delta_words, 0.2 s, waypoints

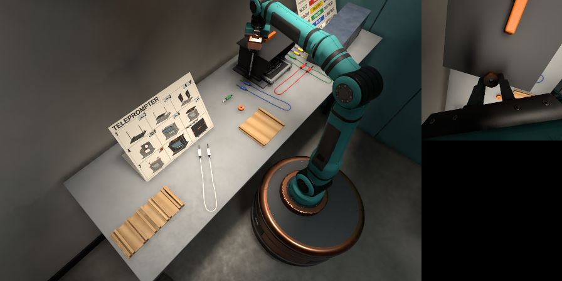R 220 845 1095, 0 100 0, 98 0 -21, 29. Base. Camera 1058, 0 84 54, 100 0 0

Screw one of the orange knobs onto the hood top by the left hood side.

R right 1 down 2 cw 37 close 9 B500501500
